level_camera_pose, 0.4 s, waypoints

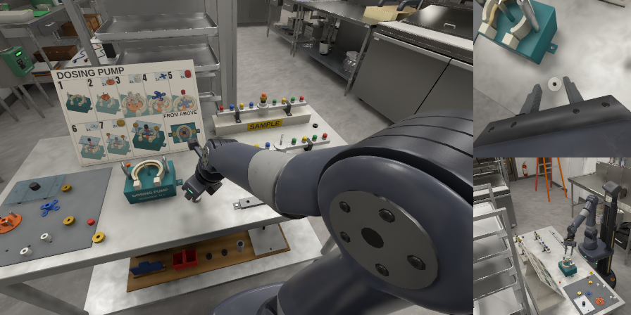R -121 490 380, -41 87 28, 57 1 82, 46. Base. Camera 543, 0 69 73, 100 0 0
R470622345459587528557501582046 B500500500

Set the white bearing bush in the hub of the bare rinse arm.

R468629346
